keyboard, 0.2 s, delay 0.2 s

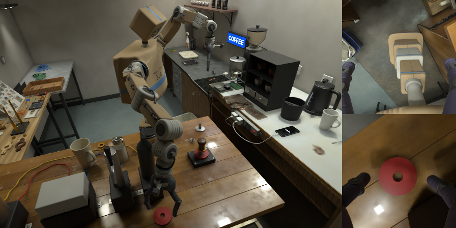R -71 685 413, -10 94 -32, -95 0 30, 83, tips 0 -50 146, 0 49 146. L 222 456 1265, 0 100 0, -19 0 -98, 126, tips 0 75 146, 0 -74 147. Base. Camera 1829, -3 55 84, 100 5 0

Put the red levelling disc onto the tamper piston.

R> w2
